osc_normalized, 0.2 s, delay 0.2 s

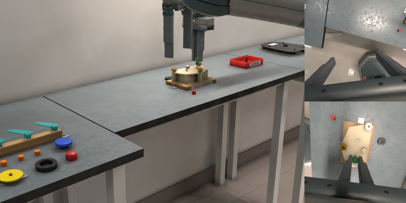R 654 -164 100, 0 0 -100, 92 -40 0, 18. L 559 259 229, 0 0 -100, 0 -100 0, 128. Camera 91 1384 491, 42 -85 -33, -90 -44 -1

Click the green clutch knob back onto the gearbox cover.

[0.001, 0.000, -0.028, 0.000, 0.000, 0.000, 1.00, 0.000, 0.000, 0.000, 0.000, 0.000, 0.000, -1.00]
